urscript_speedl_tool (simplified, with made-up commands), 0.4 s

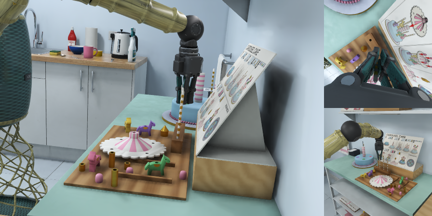R 97 247 1098, 2 100 2, 58 0 -82, 7. Base. Camera 1244, 2 25 97, 100 -8 0

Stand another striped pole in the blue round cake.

speedl(in_tool([0.003, -0.002, -0.126, 0.00, 0.00, 0.00]), a=5)
rq_move(255)
set_base([0.000, 0.000, 0.000])
